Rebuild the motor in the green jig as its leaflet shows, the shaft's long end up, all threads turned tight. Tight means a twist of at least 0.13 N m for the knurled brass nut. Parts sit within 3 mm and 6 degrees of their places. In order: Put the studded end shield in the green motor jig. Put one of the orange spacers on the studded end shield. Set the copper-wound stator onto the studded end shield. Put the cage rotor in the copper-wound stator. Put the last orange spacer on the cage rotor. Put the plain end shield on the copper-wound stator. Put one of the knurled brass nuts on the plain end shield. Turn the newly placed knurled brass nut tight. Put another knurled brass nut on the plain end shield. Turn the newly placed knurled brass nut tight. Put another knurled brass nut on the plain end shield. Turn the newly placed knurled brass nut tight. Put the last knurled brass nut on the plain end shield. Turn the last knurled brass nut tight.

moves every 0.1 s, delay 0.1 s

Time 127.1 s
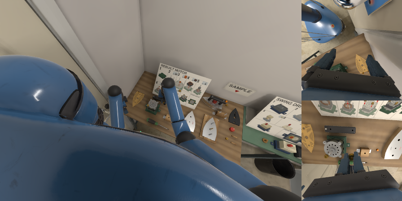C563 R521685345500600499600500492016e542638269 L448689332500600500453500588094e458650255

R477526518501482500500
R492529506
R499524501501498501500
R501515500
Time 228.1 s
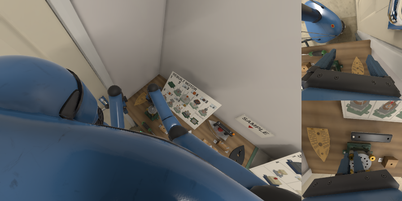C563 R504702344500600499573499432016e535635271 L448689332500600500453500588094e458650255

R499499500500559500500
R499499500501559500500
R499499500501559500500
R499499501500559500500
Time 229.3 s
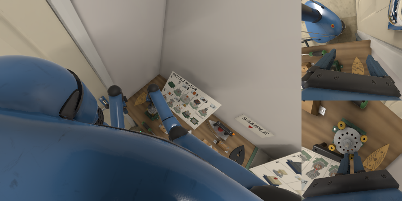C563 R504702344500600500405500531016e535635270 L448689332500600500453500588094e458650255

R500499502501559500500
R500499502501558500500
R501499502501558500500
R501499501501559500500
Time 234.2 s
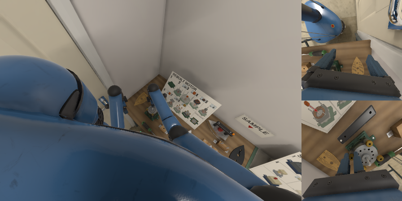C563 R504702344500600499503499400016e535635271 L448689332500600500453500588094e458650255

R499500501501558500500
R499500501500558500500
R499500501500559501500
R499500502501559501500
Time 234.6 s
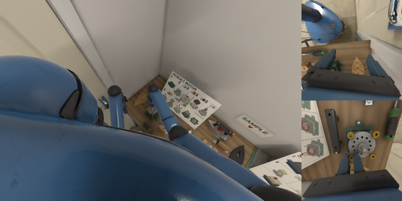C563 R504702344500600500417500445016e535635271 L448689332500600500453500588094e458650255

R499500502501559500500
R499500502500559500500
R499500502500558500500
R500500502501558500500
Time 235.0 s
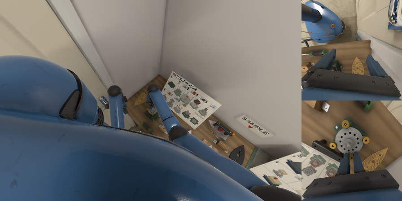C563 R504702344500600500405500531016e535635271 L448689332500600500453500588094e458650255

R500500502501559500500
R500500502501559500500
R500500502501559500500
R501500502501558500500
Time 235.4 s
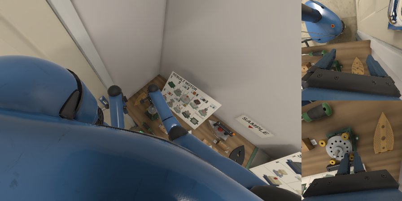C563 R504702344500600500455500589016e535635270 L448689332500600500453500588094e458650255

R501500501501559500500
R501500501501559500500
R501500501501559500508
R501500501500558500500
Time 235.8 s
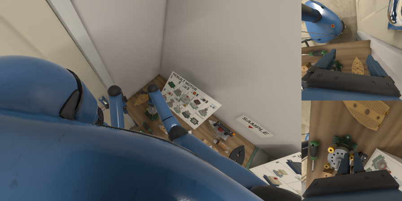C563 R504702344500600500542500591016e535635270 L448689332500600500453500588094e458650255

R501500500500550500511
R501500500501509500500
R500500500500464500500
R500500500500445499500
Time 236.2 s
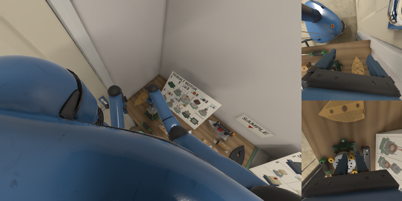C563 R504702344500600500555500584027e535635270 L448689332500600500453500588094e458650255

R500500500500442500500
R499500500500441500500
R500499500500441500500
R500499500500441500500
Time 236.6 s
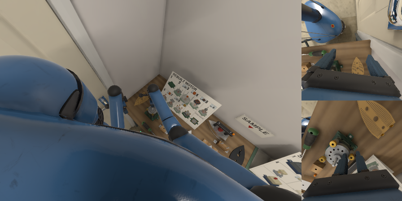C563 R504702344500600501468499595027e535635270 L448689332500600500453500588094e458650255

R500500500500442500500
R500500500500442500500
R500500500500441500500
R500500500500441500500
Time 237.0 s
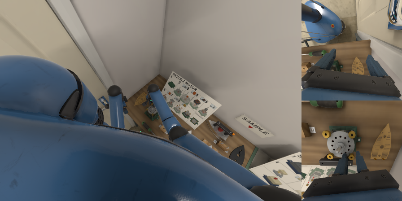C563 R504702344500600501406499535027e535636270 L448689332500600500453500588094e458650255

R500499500500441500500
R500499500500442500500
R500500500500442499500
R500500499500441499500
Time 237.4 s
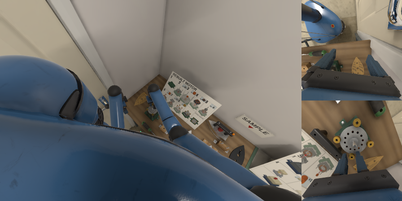C563 R504702344500600500414500448027e535635270 L448689332500600500453500588094e458650255

R499500499500441500500
R500500499500441500500
R500500500500441500500
R500500500500442500500
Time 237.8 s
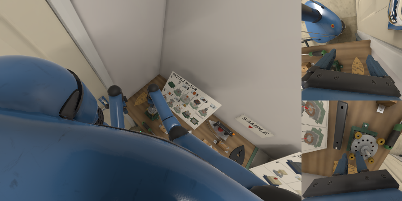C563 R504702344500600500488500401027e535635271 L448689332500600500453500588094e458650255

R500499500500442500500
R501500500500441500500
R500500500500441500500
R500500499500441500500
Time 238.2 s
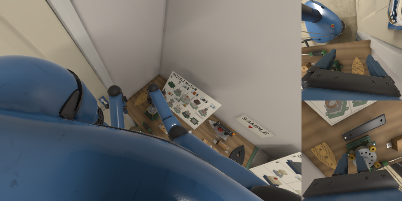C563 R504702344500600499570500428027e535635271 L448689332500600500453500588094e458650255

R500499499500441500482
R500500500500442500500
R500500500501446500500
R500499500501466500500
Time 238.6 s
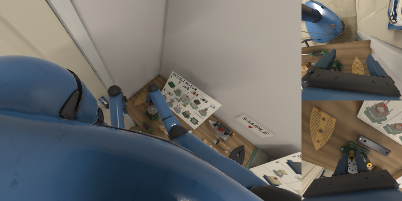C563 R504702344500600500600500508021e535635271 L448689332500600500453500588094e458650255

hold
R500500500
hold
hold
R500500500500500500504
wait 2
R500500500500525500500
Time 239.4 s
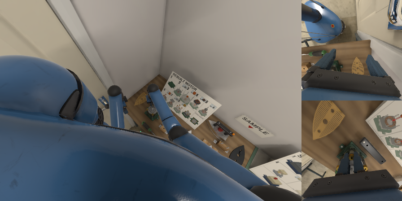C563 R504702344500600500598500518016e535635270 L448689332500600500453500588094e458650255

R500500500500550500500
R500500500500558500500
R500500500500558500500
R500500500500558500500
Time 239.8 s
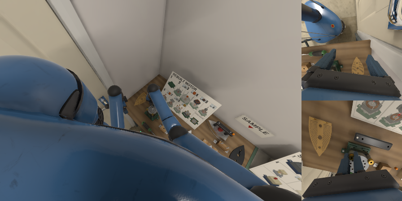C563 R504702344500600500586500449016e535635271 L448689332500600500453500588094e458650255

R499500500500559500500
R499500500500559500500
R499500500500559501500
R499500500500559501500
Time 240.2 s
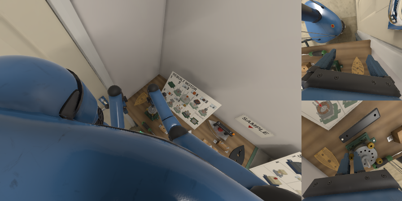C563 R504702344500600500514500401016e535635271 L448689332500600500453500588094e458650255

R499500501500558500500
R499500501500558500500
R499500501500559500500
R499500501501559500500
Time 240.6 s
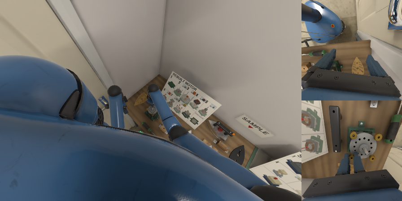C563 R504702344500600500431500427016e535635271 L448689332500600500453500588094e458650255

R499500501501558500500
R499500501500558500500
R500500502500559500500
R500500502501559500500
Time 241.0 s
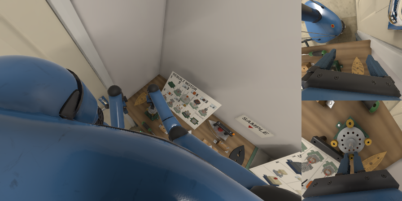C563 R504702344500600500402500520016e535635271 L448689332500600500453500588094e458650255

R500500502501559500500
R500500502501559500500
R500500501501559500500
R500500501501559500500
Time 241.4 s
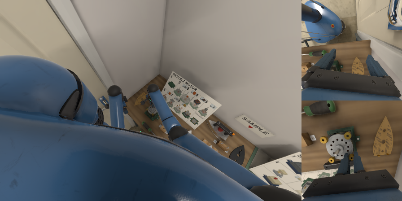C563 R504702344500600500445500584016e535635270 L448689332500600500453500588094e458650255

R501500501501558500500
R501500501501558500500
R501500501501559500508
R501500501501559500500
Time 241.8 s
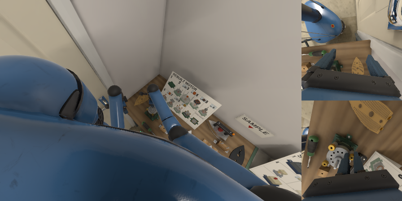C563 R504702344501600500531500595016e535635271 L448689332500600500453500588094e458650255

R501500501501550500511
R500500500500509500500
R500500500500465500500
R500500500501445500500
